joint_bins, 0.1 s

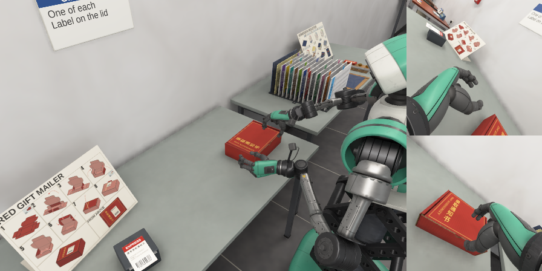R joints 56 37 -66 127 11 -96 74, 475 -66 150, 25 -3 -97, 96 -8 25, 62, tips 15 8 124, 24 85 125, 6 85 126, -10 40 66, -21 39 60. L joints 4 44 -40 131 -50 -70 165, 478 171 162, 91 -38 -15, -39 -92 0, 41, tips 15 -19 125, 24 -75 125, 6 -75 125, -10 -40 66, -21 -39 59. Torso joints 252. Base. Camera 62 977 930, 50 -63 -59, -81 -59 -6

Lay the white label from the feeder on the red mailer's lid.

128 127 128 127 128 128 128 165 128 128 128 128 128 128 128 128 128 128 128 128 128 128 128 128 128 128 128 129 128 129 109 128 128 128 128 128 128 128 128 128 128 128 128 128 128 128 128 129 129 129
